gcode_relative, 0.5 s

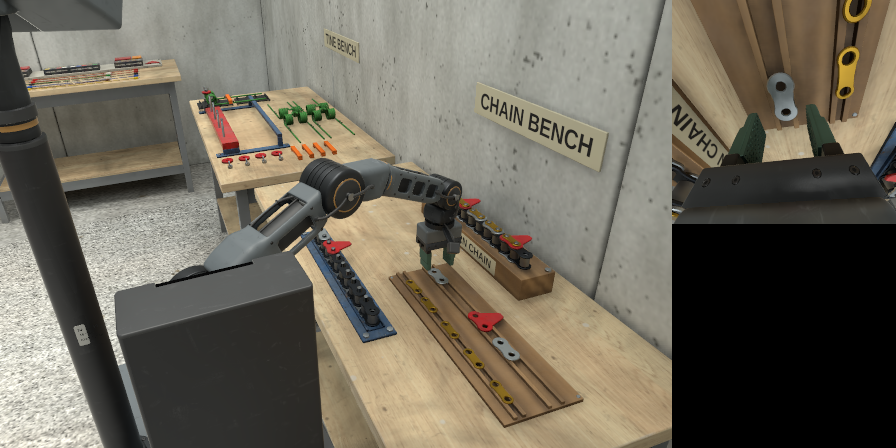R 240 -578 57, 0 0 -100, 5 100 0, 52. Base. Camera -707 47 770, 82 -31 -47, -38 -93 -4

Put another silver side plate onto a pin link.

G91 G1 X-12.5 Y2.3 Z-25.3 A-0.4 B0.2 C-0.5 S45.9
